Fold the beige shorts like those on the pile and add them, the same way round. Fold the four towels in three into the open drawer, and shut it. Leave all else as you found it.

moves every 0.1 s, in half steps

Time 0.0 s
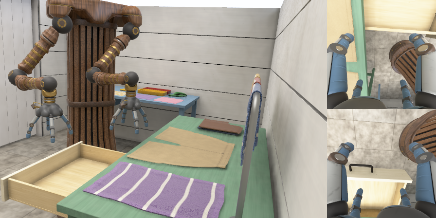C512 R350624600500600500588500547195t500390679i609500679m500609679r391500679e272557669 L458611621500600500412500453195t500610679i610500679m500390679r390500679e386548696

R501498502 L501498502
hold
L504490494496498501500
L511478482494494500500
L521464468489490499500
L531450459485486500500
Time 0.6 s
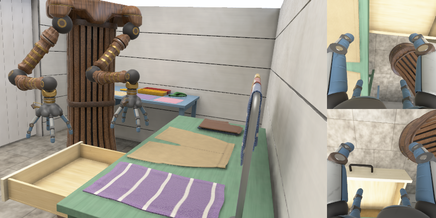C512 R350624599500600500588500547195t500390679i609500679m500609679r391500679e272557669 L460607616500600496414498449195t500610679i610500679m500390679r390500679e387545693

L540436449481482500500
L552422441479478499500
L564410437477474499500
L577396438474472498500
L590386440472472497500
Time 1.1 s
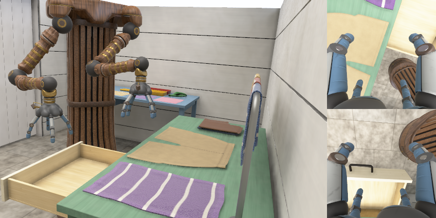C512 R350624599500600500588500547195t500390679i609500679m500609679r391500679e272557669 L476585599503597477427487433195t500610679i610500679m500390679r390500679e391534678

L600376447470470497500
L607372455470468497500
L611370466471468495500
L613372478471470495500
L608376488473472494500
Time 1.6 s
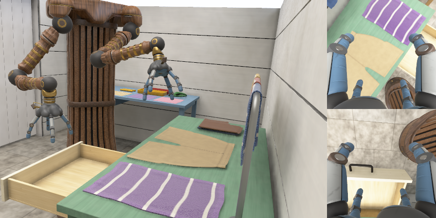C512 R350624599500600500588500547195t500390679i609500679m500609679r391500679e272557669 L505550586516588455448469421195t500610679i610500679m500390679r390500679e403517661

L598386498475474493500
L585402504479478494500
L572420508482482495500
L554438510486486496500
L534460508491492497500
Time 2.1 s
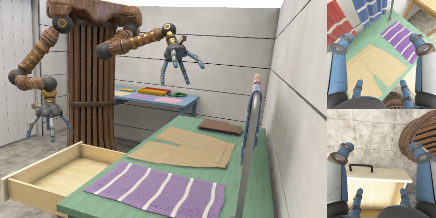C512 R350624599500600500588500547195t500390679i609500679m500609679r391500679e272557669 L527525586529578444462456419195t500610679i610500679m500390679r390500679e413506652

L516480505
hold
hold
hold
hold
hold
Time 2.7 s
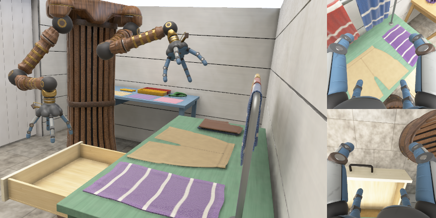C512 R350624599500600500588500547195t500390679i609500679m500609679r391500679e272557669 L529523586530577443463455419195t500610679i610500679m500390679r390500679e414505652

L502498508
hold
hold
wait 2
R501500504
R506502504499500498500
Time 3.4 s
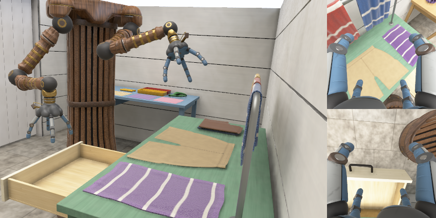C512 R350624600500600500588500547195t500390679i609500679m500609679r391500679e272557669 L529523587530577443463455419195t500610679i610500679m500390679r390500679e414505652

R508504506499502498500
R511506507499502496500e511510509
R513510508499502496500e515514514
R517512507500502494500e517516513
R521514508500504494500e519516515
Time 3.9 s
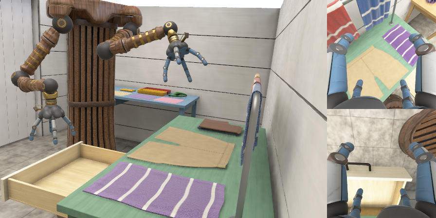C512 R354627601505600500589496546195t500390679i609500679m500609679r391500679e274560672 L529523587530577443463455419195t500610679i610500679m500390679r390500679e414505652

R524516509500504494500e523518518 Le504506501
R528516510498504492500e524520522
R532516509497504490500e526522523
R536516507499506490500e531522524
R542516507498506488500e535524524
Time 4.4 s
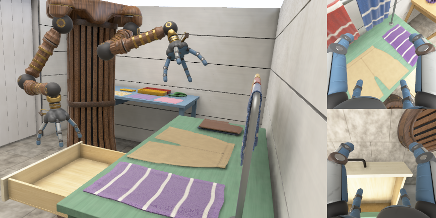C512 R363632602513599499590489541195t500390679i609500679m500609679r391500679e281565678 L529523587530577443463455419195t500610679i610500679m500390679r390500679e415506652

R545516504496506489500e538524528
R549514503496506487500e543526528
R554512499496506487500e547524527
R558510496493506485500e550524526
R563506494493508485500e555524526
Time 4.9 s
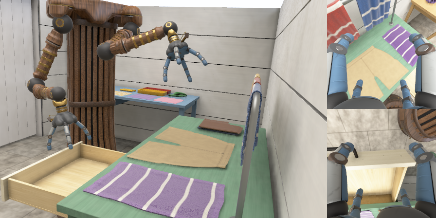C512 R376636602524597494590480537195t500390679i609500679m500609679r391500679e292571686 L530523587530577443463455419195t500610679i610500679m500390679r390500679e414506652

R566502489493508485500e560524523
R570496482491508484500e565524519
R572492477488508483500e567522518
R574486470488508483500e570518515
R586478462488512481500i490508505e575516510
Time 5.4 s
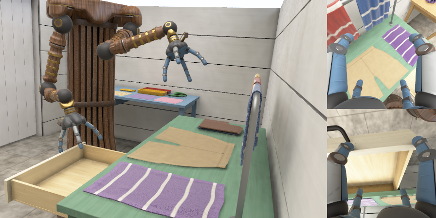C512 R394635595537592486589469534195t500389678i620492674m500609679r391500679e309577691 L529523587530577443463455419195t500610679i610500679m500390679r390500679e414506652

R590472454485514480500i486510506e575514505
R588464446483514480500i482511508e575510503
R582458440481514481500i480508508e571506498
R576456436479512481500t500506502i494502502e567504493
R564450431481512485500t500502501i502498499
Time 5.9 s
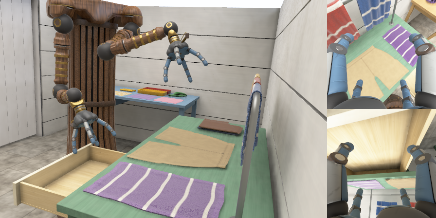C512 R419623577549581468586459530195t500391679i604502681m500609679r391500679e331580691 L530523587530577443463455419195t500610679i610500679m500390679r390500679e415506652

R558444431481510487500i506498498
R552446433484508490500t500499500i504498499
R546450433486506496500e574490468
R540454435489504499500
R531460440493504504500
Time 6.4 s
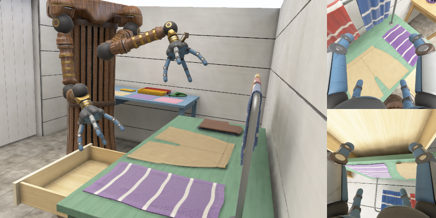C512 R431610558551574457586458530195t500390679i609500679m500609679r391500679e350578683 L530523587530577443463455419195t500610679i610500679m500390679r390500679e414506652

R527468447496502508500
R523472453497498511500
R516476459500496515500e561474449
R514480464506496517500e558470446
R509482468508494518500
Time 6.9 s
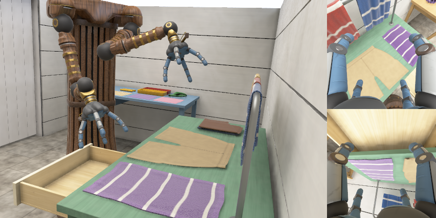C512 R436605546544580459589468532195t500390679i609500679m500609679r391500679e367571671 L530523587530577443463455419195t500610679i610500679m500390679r390500679e414506652

R506478473510494518500
R503476476510494518500
R501474477510492518500
R497470478510492518500
R493466479510492518500e545454445
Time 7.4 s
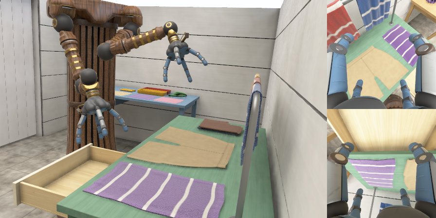C512 R435598538531590470591481537195t500390679i609500679m500609679r391500679e379562657 L530523587530577443463455419195t500610679i610500679m500390679r390500679e414506652

R491462480512494517500e544452446
R490460482511494515500e537450446
R488456483511494515500e530450448
R487454485511494515500e528450449
R482454485509494514500e524452450
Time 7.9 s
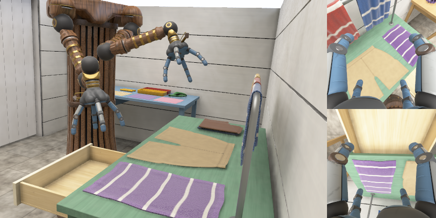C512 R432587533519596482591490541195t500390679i609500679m500609679r391500679e388550644 L530523587530577443463455419195t500610679i610500679m500390679r390500679e414506652

R483454487508494512500e519454454
R482454489510494511500e517452455
R482452489510496511500e515452455
R482454489507496510500e512454458
R482456491507496510500e509458462
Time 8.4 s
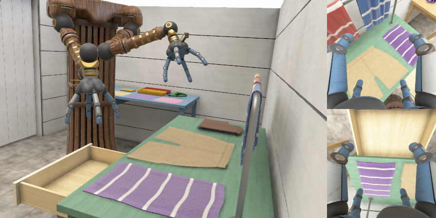C512 R426576530510599491589495544195t500390679i609500679m500609679r391500679e392539634 L530523587530577443463455419195t500610679i610500679m500390679r390500679e414506652

R481458493507496510500e507458464
R484460495507498508500e507462468
R484460495506498506500e505464471
R487466498506498506500e504466473
R487468498504498505500e505468475
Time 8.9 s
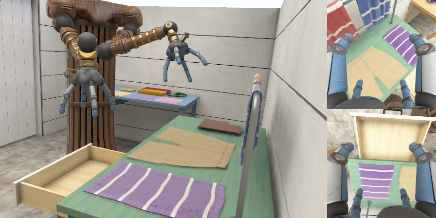C512 R422567528504600497589498546195t500390679i609500679m500609679r391500679e394530627 L530523587530577443463455419195t500610679i610500679m500390679r390500679e414506652

R489472499504498505500
R490478501
R492482501503500503500
R494484500503500503500
R496488501
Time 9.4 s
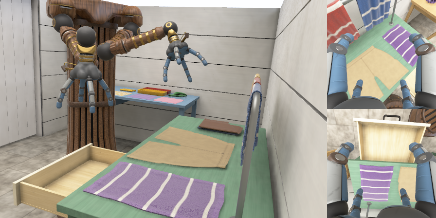C512 R419561527500600500588500547195t500390679i609500679m500609679r391500679e394526623 L530523587530577443463455419195t500610679i610500679m500390679r390500679e414506652

hold
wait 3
R499498504
R500496506
hold
hold
